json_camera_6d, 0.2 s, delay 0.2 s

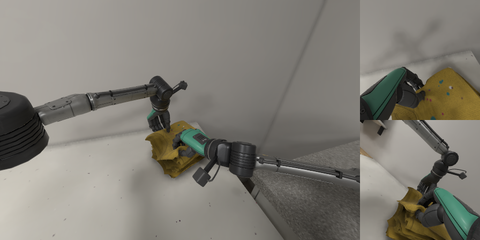R -3 106 471, -39 52 76, -52 -80 28, 3, tips 16 42 122, 21 60 125, 3 60 125, -13 55 122, -28 57 109. L -58 43 596, 27 87 42, 60 19 -77, 3, tips 17 -41 122, 21 -59 125, 4 -59 125, -13 -56 122, -28 -57 109. Base. Head -2 22. Camera 1272, 1 -85 -53
{"right": {"position": [-0.003, 0.106, 0.471], "rotation": [-0.757, 0.291, -0.584, -0.524, -0.805, 0.278], "gripper": 0.003, "thumb": [0.016, 0.042, 0.122], "index": [0.021, 0.060, 0.125], "middle": [0.003, 0.060, 0.125], "ring": [-0.013, 0.055, 0.122], "little": [-0.028, 0.057, 0.109]}, "left": {"position": [-0.058, 0.043, 0.596], "rotation": [0.748, -0.465, 0.473, 0.605, 0.185, -0.775], "gripper": 0.003, "thumb": [0.017, -0.041, 0.122], "index": [0.021, -0.059, 0.125], "middle": [0.004, -0.059, 0.125], "ring": [-0.013, -0.056, 0.122], "little": [-0.028, -0.057, 0.109]}, "base": [0.000, 0.000, 0.000], "head": [-0.034, 0.385]}

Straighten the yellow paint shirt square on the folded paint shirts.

{"right": {"position": [-0.002, 0.107, 0.472], "rotation": [-0.756, 0.293, -0.585, -0.516, -0.817, 0.258], "gripper": 0.000, "thumb": [0.017, 0.055, 0.117], "index": [0.020, 0.049, 0.121], "middle": [0.004, 0.055, 0.123], "ring": [-0.013, 0.054, 0.122], "little": [-0.027, 0.057, 0.109]}, "left": {"position": [-0.057, 0.042, 0.594], "rotation": [0.741, -0.469, 0.481, 0.589, 0.110, -0.801], "gripper": 0.000, "thumb": [0.018, -0.056, 0.116], "index": [0.020, -0.047, 0.121], "middle": [0.004, -0.053, 0.123], "ring": [-0.013, -0.054, 0.122], "little": [-0.027, -0.056, 0.109]}, "base": [0.000, 0.000, 0.000], "head": [-0.034, 0.385]}
